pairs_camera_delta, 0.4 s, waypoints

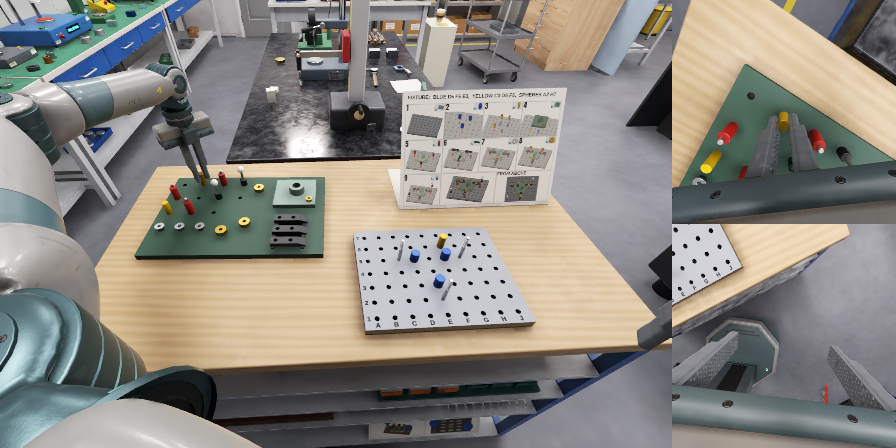R 429 157 337, 0 71 71, 86 36 -36, 128. L -383 -138 876, 0 71 71, 74 -47 47, 14. Base. Head 31 45. Camera 574, 0 -71 -71

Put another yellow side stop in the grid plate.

R: position x=+0 y=+0 z=+0 rotation rx=+0.1 ry=+0.0 rz=+0.0 | L: position x=+25 y=-47 z=-71 rotation rx=+0.1 ry=+0.0 rz=+0.0 grip=-14 | base forward=+0 left=+0 turn_left=+0.0 | head pan=-0.2 tilt=+0.0
